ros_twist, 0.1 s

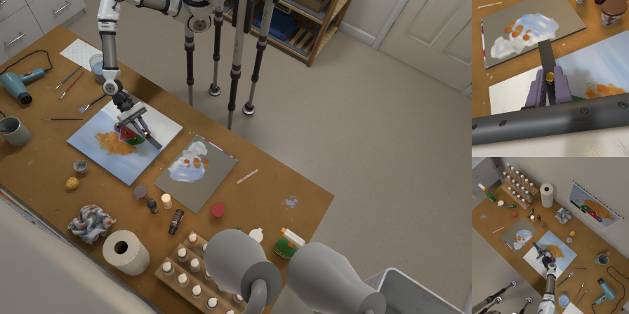R 757 120 853, 16 80 -58, 98 -19 0, 13. Base. Camera 1192 748 2065, -42 -19 -89, -56 82 9

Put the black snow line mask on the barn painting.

twist: {linear: {x: -0.048, y: -0.081, z: -0.067}, angular: {x: 0.01, y: 0.01, z: 0.37}}
gripper: {position: 0.000}
cmd_vel: {linear: {x: 0.000, y: 0.000}, angular: {z: 0.00}}
